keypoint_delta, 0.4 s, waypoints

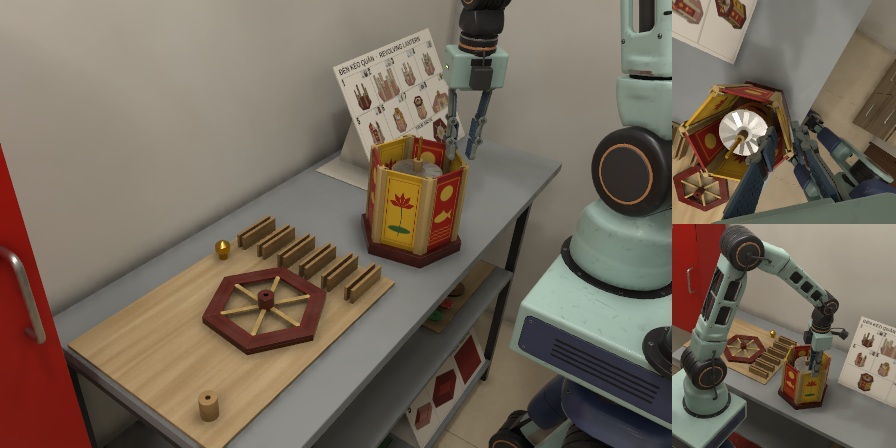R 251 479 1003, 1 100 -1, 99 0 10, 26. Base. Camera 1501, 2 55 84, 100 -4 0

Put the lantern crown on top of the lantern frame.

R459438471479500501521500499 B500500500
